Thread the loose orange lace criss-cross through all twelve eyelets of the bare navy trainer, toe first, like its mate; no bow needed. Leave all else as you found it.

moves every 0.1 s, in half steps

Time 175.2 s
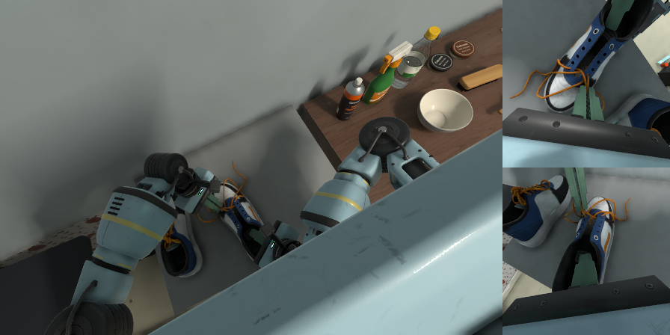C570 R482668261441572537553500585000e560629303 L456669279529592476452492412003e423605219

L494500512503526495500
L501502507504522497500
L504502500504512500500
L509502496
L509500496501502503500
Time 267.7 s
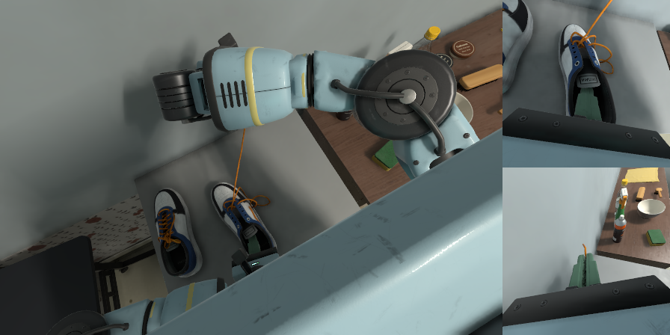C570 R490611343551559562577500436003e537568293 L480670259481572567596500527000e417610212

hold
R503490511
R508484520
R508486515
hold
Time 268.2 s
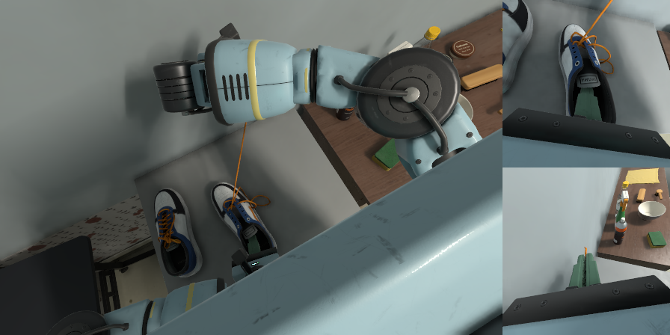C570 R491609345551559562577500436003e538568293 L480670258481572567596500527000e417610212

hold
hold
hold
hold
hold
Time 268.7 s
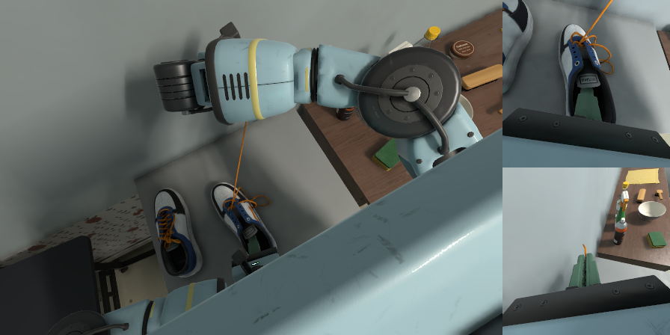C570 R491609345551559562577500436003e538567293 L480670258481572567596500527000e417610212

R502492510
R504486518
R506488514
hold
hold
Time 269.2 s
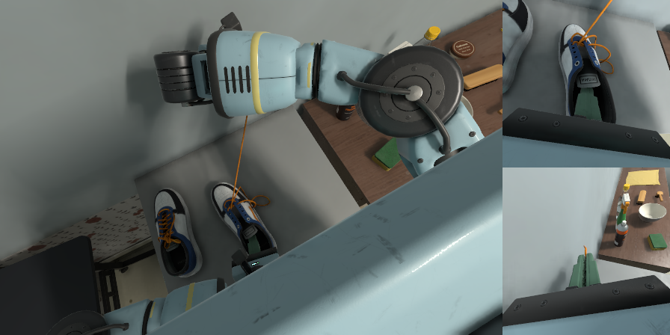C570 R492607348551560562577500436003e538567293 L480670259481572567596500527000e417610213

hold
hold
hold
hold
hold
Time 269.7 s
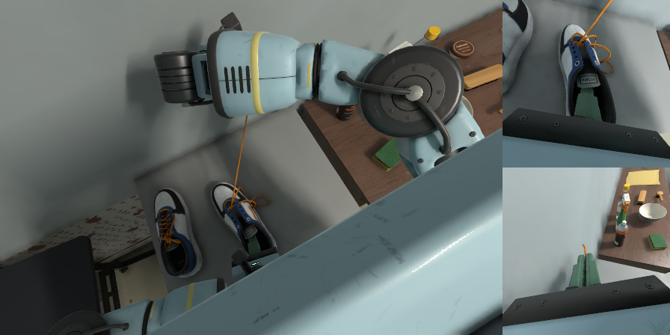C570 R492607348551559562577500436003e538567293 L480670258481572567596500527000e417610213

R476530472495496504500
R455562448489490508500
R450582449486490509500
R457586469486494509500
R464596483486496509500
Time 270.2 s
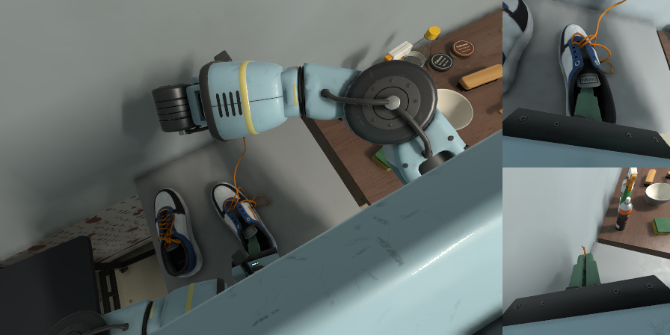C570 R484620339545566560581500441003e534573293 L480670258481572567596500527000e417610212

R469602491488498510500
R478602495491502509500
R489598499491506509500
R510592507492512507500
R531588514492518507500
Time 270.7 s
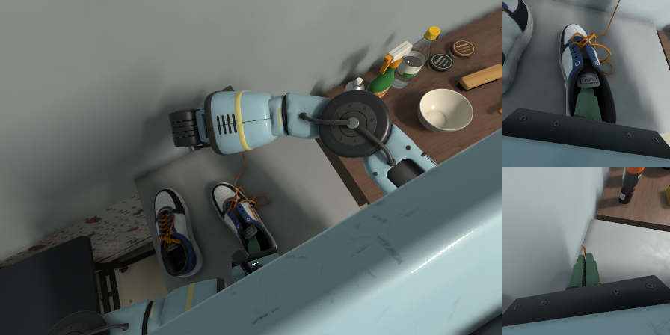C570 R478648338541576551578500438003e530589295 L480670258481572567596500527000e417610213

R546584519492520507500
R554578521491520509500
R558572519491522509500
R560568515493524510500
R562564511493524510500e543522522
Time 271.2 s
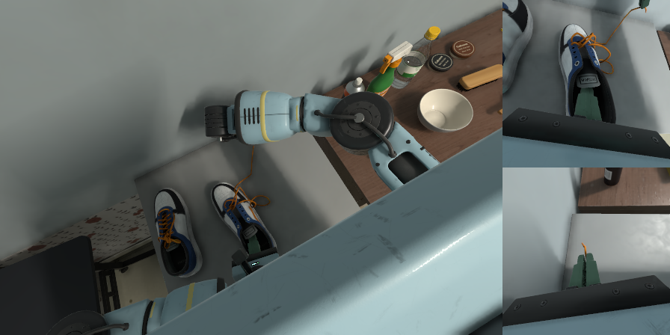C570 R493669343544582536564500423003e539599301 L480670259481572567596500527000e417610212

R562560510493524510500
R557552507493520510500
R551550506494518508500
R541538508496514507500
R531530505497508505513
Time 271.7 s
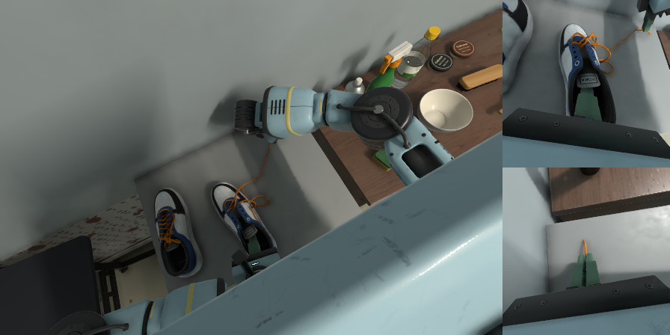C570 R506682345543587524550500413003e550605306 L480670258481572567596500527000e417609212

R517516502498504504500
hold
hold
hold
hold
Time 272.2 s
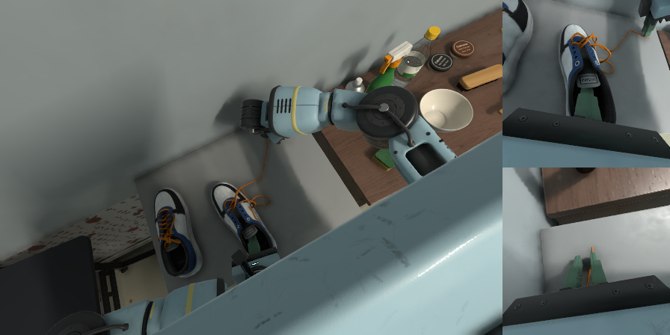C570 R509685345541588522547500412016e552605306 L480670258481572567596500527000e417609212

hold
hold
hold
hold
hold
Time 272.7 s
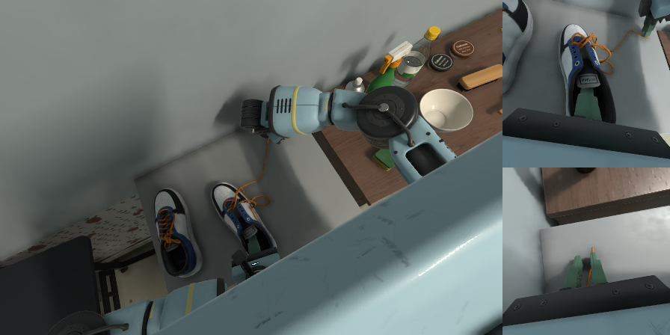C570 R509685345541588522547500412016e552605306 L480670258481572567596500527000e417609212

hold
R500494500499498502500 L501500498
R496460494496486503500 L506496492
R492424485495472506500 L510490485
R487410473494450508500 L510486485
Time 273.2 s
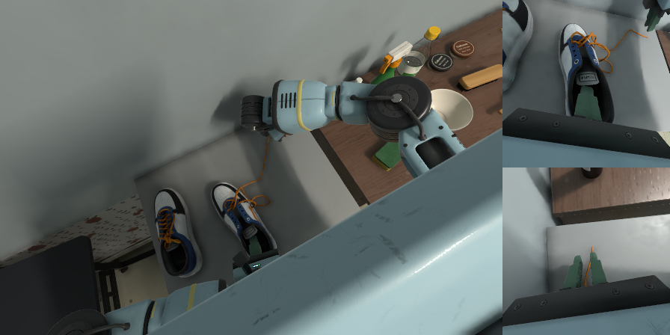C570 R508676344537590525556500417016e557599308 L481669257481572567596500527000e418610213

R484422465493432505500 L507484490
R481440459491424504500 L502478496
R480452456491422504500 L498472504
R481464454492422503500e544468502 L492472512
R479472453492424503500e540474500 L488474519
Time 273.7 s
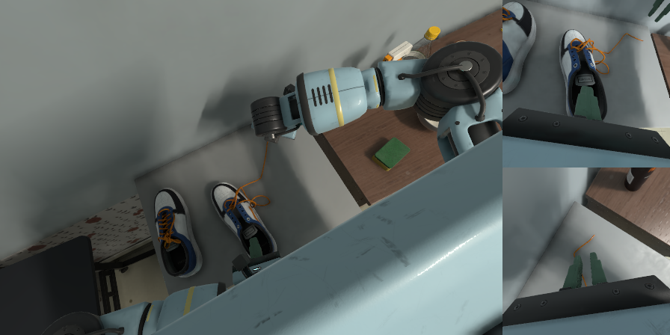C570 R504661333511593535596499472016e571587310 L481663257481572567596500527000e417606213

R476480451493424501500e536484500 L485494521
R473482452497422501500e531492500 L484512523
R471486451500422500500e525490499 L488526514
R468486452500422500500 L497526505
R468488450498422499500 L505528496
